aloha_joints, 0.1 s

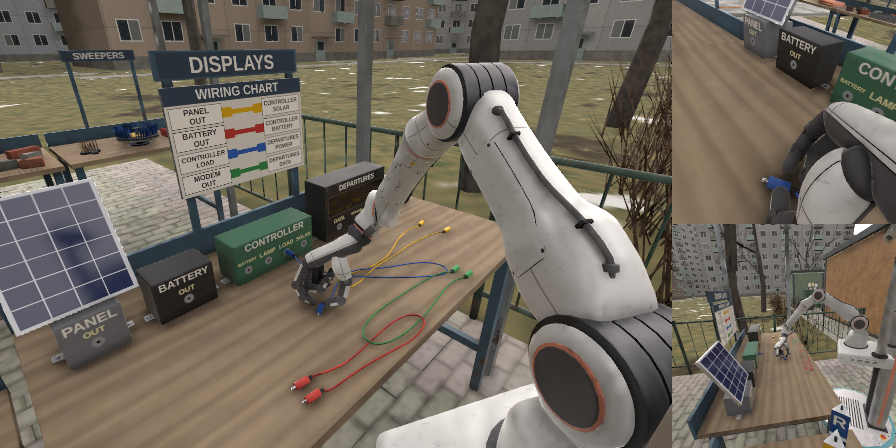R joints 3 49 90 35 69 -111, 603 147 12, -38 21 -90, 50 87 0, 10, tips 25 44 154, 25 89 156, 9 62 105, -14 57 94, -30 56 85. Torso joints 537. Base. Camera -84 318 594, 85 -27 -44, -30 -95 -1
[0.057, 0.863, 1.574, 0.618, 1.197, -1.931, 0.07, 0.025, 0.044, 0.154, 0.025, 0.089, 0.156, 0.009, 0.062, 0.105, -0.014, 0.057, 0.094, -0.030, 0.056, 0.085, 0.537, 0.000, 0.000, 0.000]

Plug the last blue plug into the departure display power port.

[0.053, 0.882, 1.583, 0.642, 1.174, -1.949, 0.07, 0.024, 0.045, 0.154, 0.025, 0.089, 0.156, 0.008, 0.062, 0.105, -0.014, 0.057, 0.094, -0.030, 0.055, 0.084, 0.537, 0.000, 0.000, 0.000]
